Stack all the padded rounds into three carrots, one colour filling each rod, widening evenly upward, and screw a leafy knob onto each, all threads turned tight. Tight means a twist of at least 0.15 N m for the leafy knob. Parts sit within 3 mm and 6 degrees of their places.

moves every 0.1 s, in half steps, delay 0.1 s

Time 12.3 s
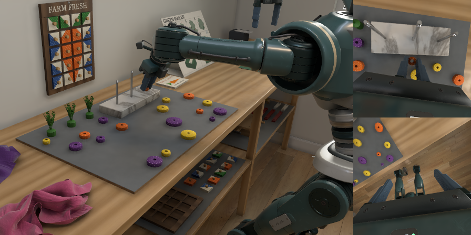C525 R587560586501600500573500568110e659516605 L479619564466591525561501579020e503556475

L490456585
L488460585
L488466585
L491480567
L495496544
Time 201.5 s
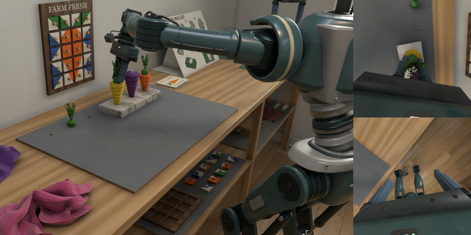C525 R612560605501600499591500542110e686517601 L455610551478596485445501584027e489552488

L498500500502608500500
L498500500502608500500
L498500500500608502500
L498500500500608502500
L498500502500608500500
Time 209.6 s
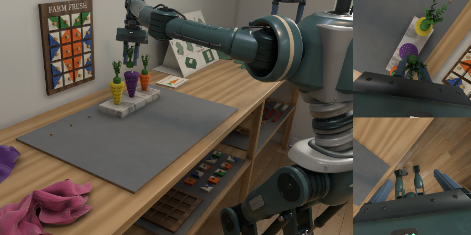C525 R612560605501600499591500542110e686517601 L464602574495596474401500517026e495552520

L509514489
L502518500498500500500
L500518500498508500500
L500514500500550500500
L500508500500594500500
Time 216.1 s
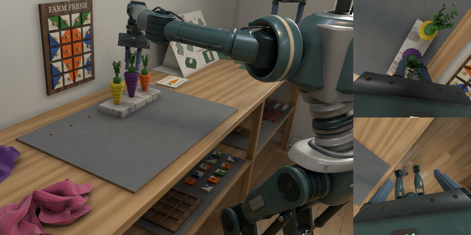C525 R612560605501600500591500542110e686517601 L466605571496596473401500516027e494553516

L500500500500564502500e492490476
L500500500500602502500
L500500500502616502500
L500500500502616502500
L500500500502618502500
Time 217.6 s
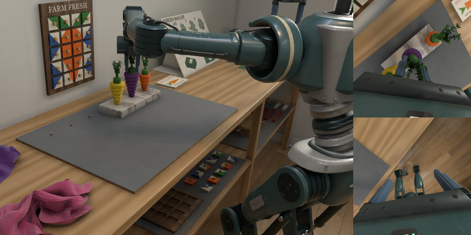C525 R612560605501600500591500542110e686517601 L466606571498596527600501506026e489555484

L500500502500614500500
L500500502500618500500
L500500502500620500500
L502500502498618500500
L502500502498618502500
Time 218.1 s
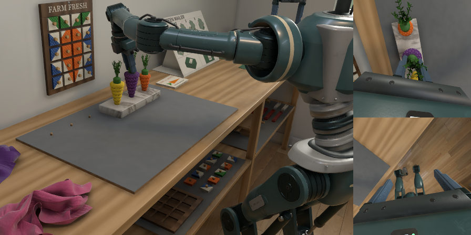C525 R612560605501600500591500542110e686517601 L466606571523596514552500415026e489555496

L502500502500620502500e515488577
L502500502500620502500
L502500502500620502500
L502500502498610502500
L502500500498572502500
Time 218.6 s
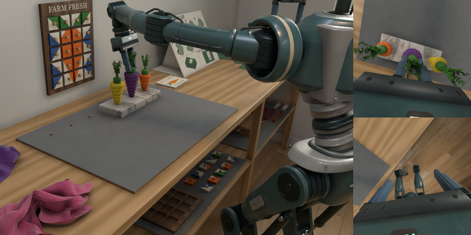C525 R612560605501600500591500542110e686517601 L466606571523596486448500414026e493554514

L502500500
hold
hold
L502500500498500500513
hold
hold
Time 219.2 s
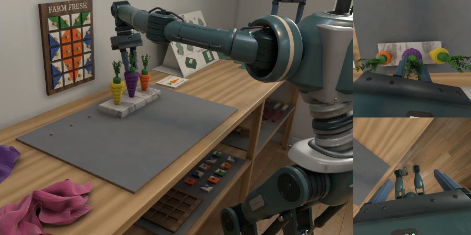C525 R612560605501600499591500542110e686517601 L466606571520596482431501427028e494554518

hold
L498500500500472502500
L500500500500426502500
L500500498500394500500
L498500498500382498500
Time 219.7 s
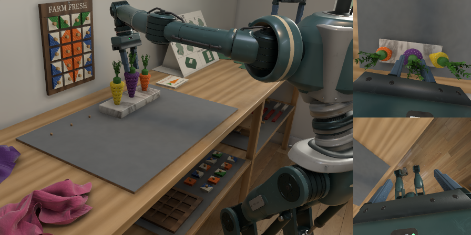C525 R612560605501600499591500542110e686517601 L466606571523596486451499413039e493554515

L500500500500382498500
L500500500500382500500
L500500498500382500500e489496423
L500500498500380500500
L500498500500382498500
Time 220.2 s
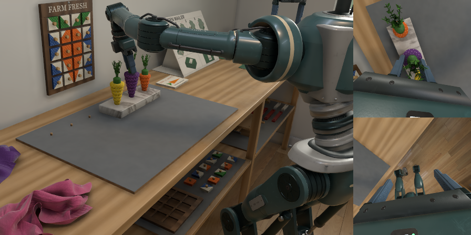C525 R612560605501600499591500542110e686517601 L466606571522597514555500417039e489555497

L500500500502384498500
L500500500502386500500
L500500500500388500500
L500500502500386498500
L500500500500386498500e500492506
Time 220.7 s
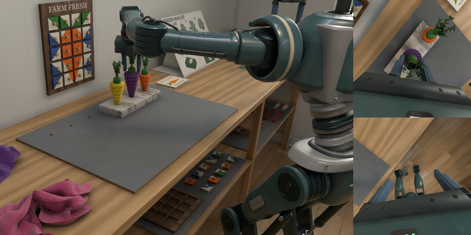C525 R612560605501600499591500542110e686517601 L466606571497596527600501508039e489555485

L500500500500384498500
L500500500500382498500
L500502500500382500500e501488544
L500500500500382500500
L500498500500382500500
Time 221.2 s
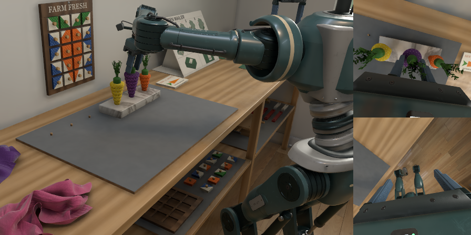C525 R612560605501600499591500542110e686517601 L466606571475596510540500592039e489553491

L500500500500380498500
L500500502500380500500
L502502500500380500500e512496561
L500500500500380500500
L500498500500382500500
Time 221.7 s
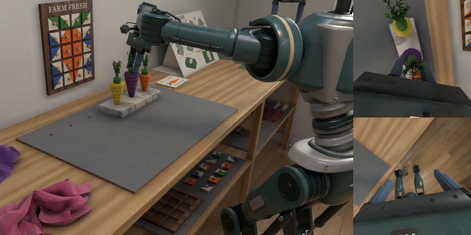C525 R612560605501600500591500542110e686517601 L466606571479596482436500577039e491552507

L500500500500398500461
L500502500500440500500
L500500500500480500500
hold
hold
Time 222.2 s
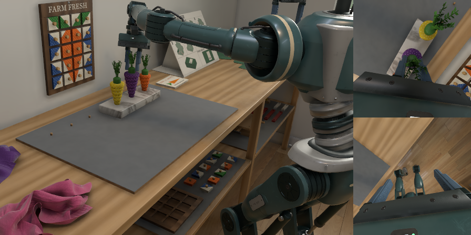C525 R612560605501600499591500542110e686517601 L466606571496596473401500516027e493553516

hold
L500500500500516500500
L500500500500558500500
L500500500500598502500
L500500500502616502500
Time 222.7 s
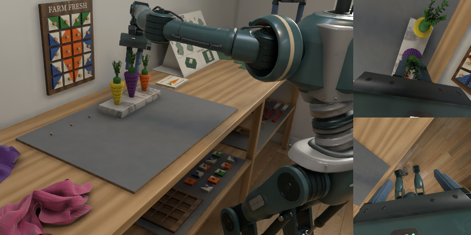C525 R612560605501600499591500542110e686517601 L466606571488596475410500544027e493552514

L500500500502618500500e486494443
L500500500500618500500
L500500500500620500500
L500500500500618500500
L500500500500618500500
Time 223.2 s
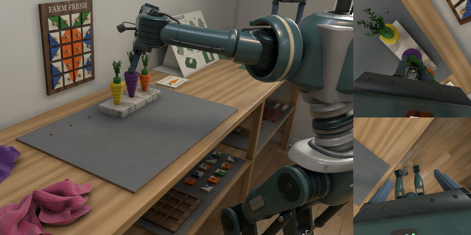C525 R612560605501600499591500542110e686517601 L466606571473596499499500600027e489552499

L500500500500620500500e498502444
L500500500500618502500
L500500502500614502500
L500500502500614500500
L500500502500614500500
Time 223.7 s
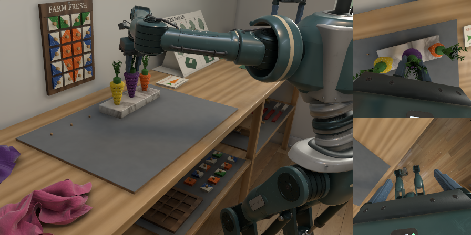C525 R612560605501600500591500542110e686517601 L466606571487596523588500548027e489554485

L500500502500614500500
L500500502500614500500
L500500502500614502500e501494536
L500500502500618502500
L500500502500620502500
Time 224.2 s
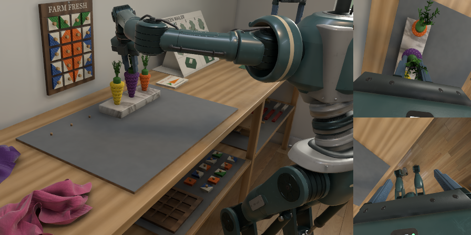C525 R612560605501600500591500542110e686517601 L466606571514596522585500447027e489555489

L500500502500618500500
L502500502500620500500
L502500502502620502500
L502500502502620502500
L502500502500620500500
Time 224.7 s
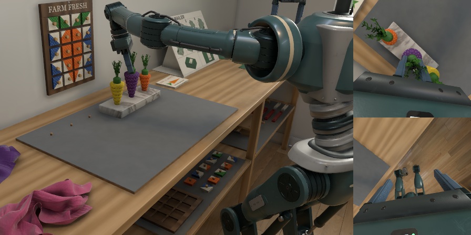C525 R612560605501600500591500542110e686517601 L466606571527596497491500400027e491555507

L502500502500614500500
L502500502500574500500
L502500500500530500500
hold
hold
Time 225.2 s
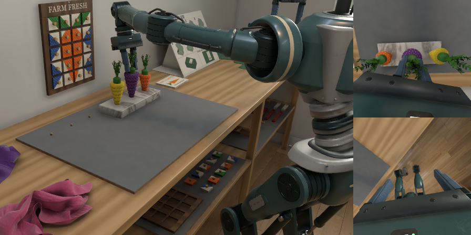C525 R612560605501600500591500542110e685517601 L466606571520596481431500428026e494554518

L502500500500498500512
hold
hold
hold
L498500500500496500500
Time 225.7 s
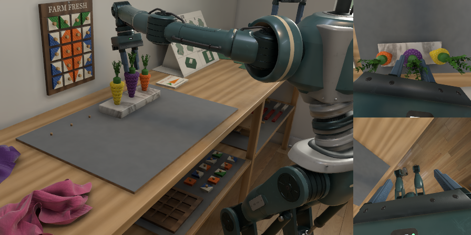C525 R612560605501600499591500542110e686517601 L466606571520596481431500427038e494554518

L500500500500460500500
L500500500500418500500e490496471
L498500498500394500500
L500498498500390500500
L500500500500390500500
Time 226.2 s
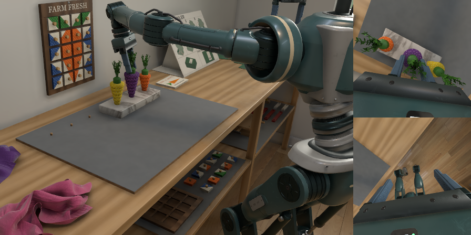C525 R612560605501600499591500542110e686517601 L466606571527596496485500401038e492554512

L500500500500392500500
L500500500500392498500
L500498500500390498500
L500498500500388500500
L500500500500390500500
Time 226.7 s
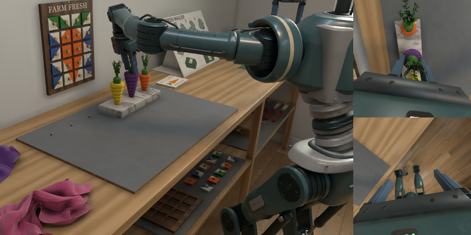C525 R612560605501600499591500542110e686517601 L466606571517596520576500435038e489555494

L500502498500390498500e501492458
L500500500500390498500
L500500500500390500500
L500500500500390500500
L500500500502390500500
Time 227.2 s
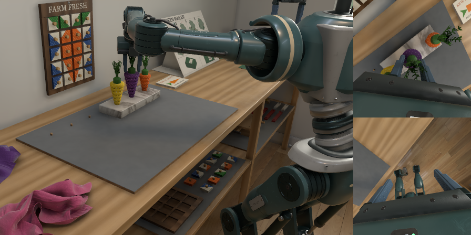C525 R612560605501600499591500542110e686517601 L466606571491596525595501530038e489554485

L500500500502390498500
L500502500500390498500
L502500502500390498500e501486548
L500500502500390500500
L500500500500390500500
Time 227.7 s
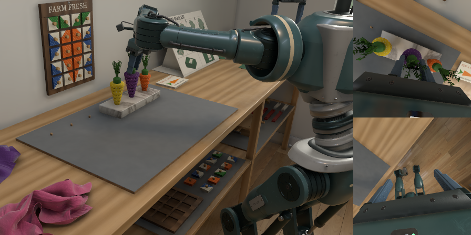C525 R612560605501600499591500542110e686517601 L466606571474596507524500597038e489553492

L500502500500390500500
L500500500500392500500
L500500500500392498500e512496555
L500500500500396500461
L500498500500432500500
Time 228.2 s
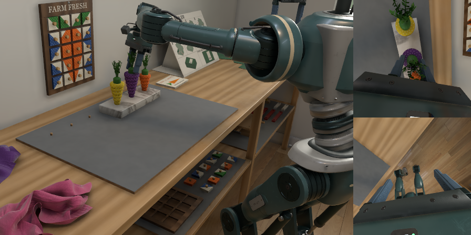C525 R612560605501600499591500542110e686517601 L466606571481596481431500572038e491552507

L500500500500474500500
hold
L500500500500504500500
L500500500500540500500
L500500500502582500500
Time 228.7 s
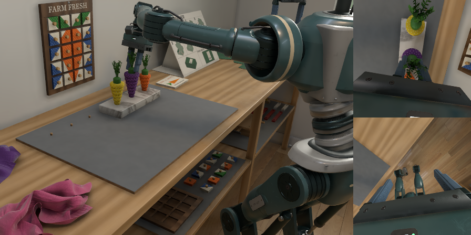C525 R612560605501600499591500542110e686517601 L466606571484596478420500559027e492552511

L500500500502604500500
L500500500500606500500
L498500500502608500500e492496438
L498500500502608500500
L498500500502608500500
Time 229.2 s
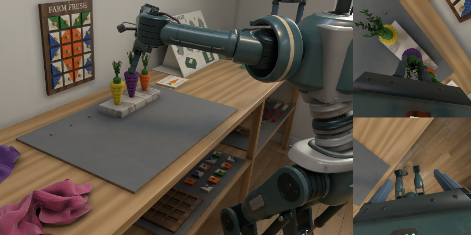C525 R612560605501600499591500542110e686517601 L466606571473596500502501600027e489552498

L498500500502608500500
L498500502500606500500
L498500502500606500500
L498500502500608500500
L500500502500608500500
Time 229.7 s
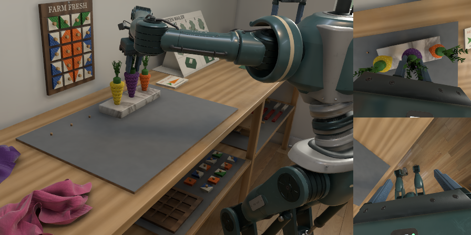C525 R612560605501600500591500542110e685517601 L466606571486596522585501552027e489554486

L500500502500608500500e500498504
L500500502500608500500
L500500504500606500500
L500500504500608500500
L500500504500608500500
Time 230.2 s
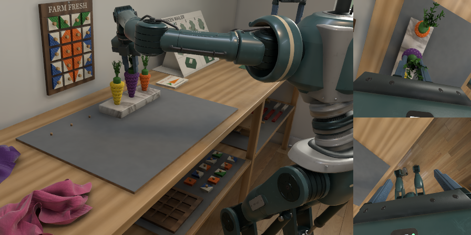C525 R612560605501600500591500542110e686517601 L466606571512596524590500457027e489555488

L502500502500608502500
L502500502500610502500
L502500502500606502500e509494570
L502500502500572500500
L502500502500530500500
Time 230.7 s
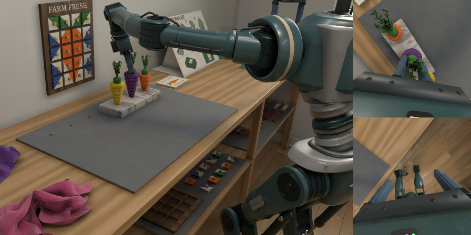C525 R612560605501600500591500542110e686517601 L465606571527596505518500402027e490555503

hold
hold
L502500502500502502525
hold
L500500500
hold
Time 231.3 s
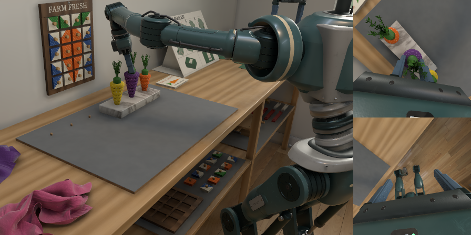C525 R612560605501600499591500542110e686517601 L466606571527596503511499401039e491555506

hold
hold
L500492500
L500474500
L500450500
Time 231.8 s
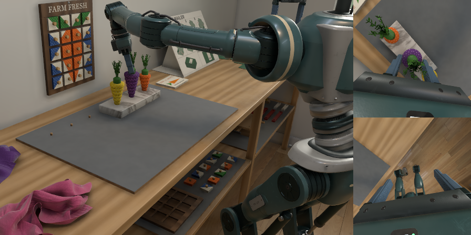C525 R612560605501600499591500542110e686517601 L466605571526596503511500401052e491554506

L500428500
L500416500
L502412500
L500418500
L500432500
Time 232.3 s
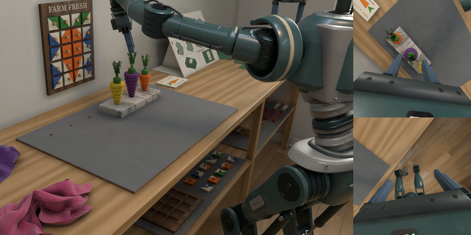C525 R612560605501600499591500542110e686517601 L466584571527596503512500401052e492547508

L500454500
L500478500
hold
hold
hold
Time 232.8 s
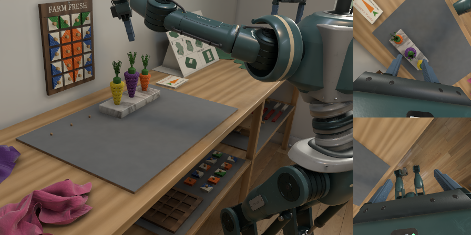C525 R612560605501600499591500542110e686517601 L466576571527596503511500401052e493543511

hold
hold
hold
hold
hold
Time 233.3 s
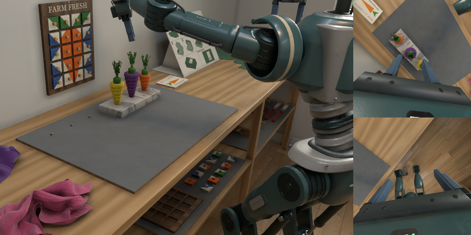C525 R612560605501600499591500542110e686517601 L466576571527596503511500401052e493543511

done
